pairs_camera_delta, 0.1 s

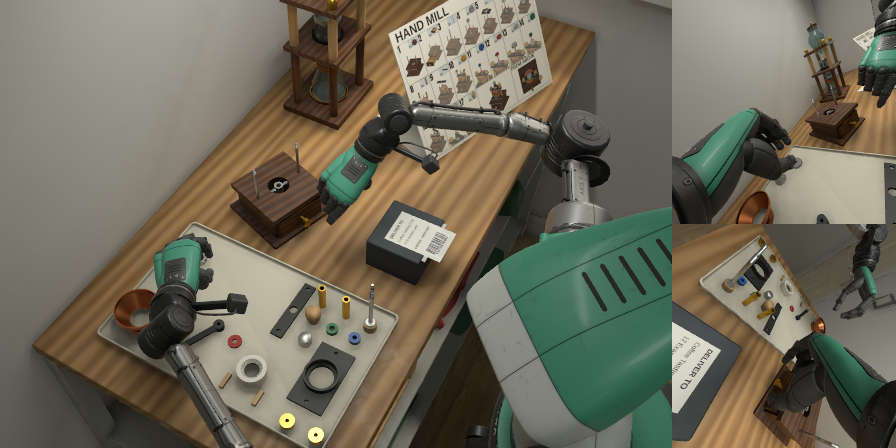R 10 -29 1356, -20 40 89, -60 67 -44, 34, tips 15 11 125, 15 77 126, 6 43 75, -10 40 66, -21 39 59. L -217 67 1211, 14 10 98, 21 97 -13, 16, tips 15 -32 124, 21 -62 125, 4 -62 125, -13 -63 122, -28 -65 109. Base. Camera 2004, -1 -63 -78

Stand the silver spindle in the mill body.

R: position x=+13 y=+29 z=-44 rotation rx=-6.5 ry=+5.9 rz=-1.5 grip=-13 thumb thumb_x=+0 thumb_y=+10 thumb_z=+0 index index_x=+0 index_y=-11 index_z=+0 middle middle_x=+0 middle_y=+0 middle_z=+0 ring ring_x=+0 ring_y=+0 ring_z=+0 little little_x=+0 little_y=+0 little_z=+0 | L: position x=+0 y=+0 z=+0 grip=+1 thumb thumb_x=+0 thumb_y=+0 thumb_z=+0 index index_x=+0 index_y=+0 index_z=+0 middle middle_x=+0 middle_y=+0 middle_z=+0 ring ring_x=+0 ring_y=-1 ring_z=+0 little little_x=+0 little_y=+1 little_z=+0 | base forward=+0 left=+0 turn_left=+0.0
